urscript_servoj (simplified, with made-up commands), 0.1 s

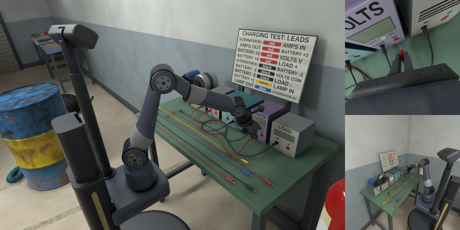R joints 30 31 82 18 40 -35, 569 -239 63, 49 -6 -87, -10 -99 1, 11. Torso joints 398. Base. Camera -215 -815 723, 45 75 -48, 82 -56 -10
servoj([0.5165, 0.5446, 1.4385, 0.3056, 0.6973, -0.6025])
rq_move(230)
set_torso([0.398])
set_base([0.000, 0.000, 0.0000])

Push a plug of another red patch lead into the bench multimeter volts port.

servoj([0.5268, 0.5842, 1.4167, 0.3777, 0.7069, -0.7450])
rq_move(255)
